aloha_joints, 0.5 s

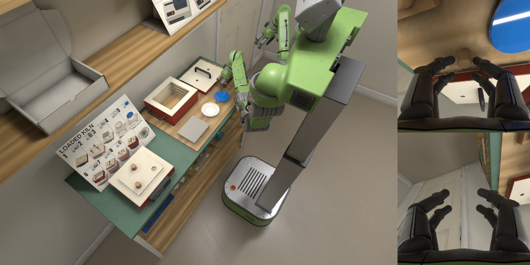R joints 52 -25 86 70 71 -145 -59, 388 -502 208, 36 -11 -93, 31 95 0, 51, tips 18 -34 147, 18 34 147, -18 34 147, -18 -34 147. L joints -50 14 45 43 21 -103 -23, 492 -216 44, 33 -9 -94, 26 97 0, 32, tips 18 24 146, 18 -24 147, -18 -24 147, -18 24 146. Torso joints 766. Base. Camera -70 796 1116, 35 -45 -82, -81 -58 -3
[-0.872, 0.239, 0.787, 0.758, 0.364, -1.801, -0.410, 0.25, 0.018, 0.024, 0.146, 0.018, -0.024, 0.147, -0.018, -0.024, 0.147, -0.018, 0.024, 0.146, 0.902, -0.432, 1.498, 1.218, 1.244, -2.538, -1.022, 0.41, 0.018, -0.034, 0.147, 0.018, 0.034, 0.147, -0.018, 0.034, 0.147, -0.018, -0.034, 0.147, 0.766, 0.000, 0.000, 0.000]

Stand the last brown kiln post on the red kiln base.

[-0.872, 0.239, 0.787, 0.757, 0.364, -1.801, -0.410, 0.05, 0.018, 0.012, 0.144, 0.018, -0.012, 0.144, -0.018, -0.011, 0.144, -0.018, 0.010, 0.143, 0.902, -0.431, 1.498, 1.218, 1.244, -2.538, -1.022, 0.41, 0.018, -0.034, 0.147, 0.018, 0.034, 0.147, -0.018, 0.034, 0.147, -0.018, -0.034, 0.147, 0.766, 0.000, 0.000, 0.000]
